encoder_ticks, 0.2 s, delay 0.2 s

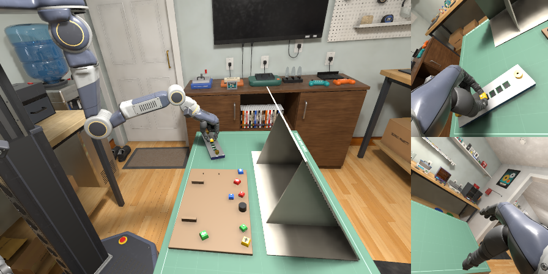R joints 59 96 -135 128 -23 -74 127, 485 -237 250, 64 -5 -77, 76 -5 64, 96, tips 15 -12 123, 21 106 124, 4 106 125, -13 107 122, -28 104 102. L joints 50 1 -13 99 1 -61 -2, 408 440 37, 3 2 -100, -81 -59 -3, 2, tips 16 -34 124, 16 -59 126, 7 -45 64, -10 -43 57, -22 -41 52. Torso joints 689. Base. Camera 734 -234 471, -40 77 -49, 90 43 -7
2724,3142,509,3504,1789,1208,3491,96,15,-12,123,21,106,124,4,106,125,-13,107,122,-28,104,102,2622,2062,1901,3171,2061,1356,2031,2,16,-34,124,16,-59,126,7,-45,64,-10,-43,57,-22,-41,52,689,0,0,2048

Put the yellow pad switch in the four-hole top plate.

2724,3142,509,3503,1790,1208,3491,96,15,-12,123,21,106,124,4,106,125,-13,107,122,-28,104,102,2626,2049,1906,3164,2073,1389,2013,0,16,-42,122,17,-50,123,6,-45,64,-10,-43,57,-21,-40,52,689,0,0,2048
